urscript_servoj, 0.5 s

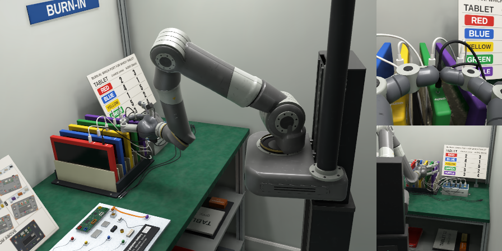R joints -13 51 -32 132 48 -100 142, 656 -233 239, 90 -43 4, -44 -90 2, 0, tips 0 -13 158, 30 95 176, 0 11 161, -30 94 176. Torso joints 784. Base. Camera 108 1139 854, 19 -89 -41, -98 -19 -6
servoj([-0.2279, 0.8951, -0.5514, 2.2988, 0.8425, -1.7536, 2.4864])
rq_move(255)
set_thumb([0.000, -0.013, 0.158])
set_index([0.030, 0.095, 0.176])
set_middle([0.000, 0.011, 0.161])
set_ring([-0.030, 0.094, 0.176])
set_torso([0.784])
set_base([0.000, 0.000, 0.0000])

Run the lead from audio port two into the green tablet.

servoj([-0.2190, 0.9208, -0.5373, 2.2921, 0.8619, -1.7755, 2.5001])
set_thumb([0.000, 0.003, 0.147])
set_middle([0.000, -0.014, 0.142])
set_ring([-0.030, 0.095, 0.176])
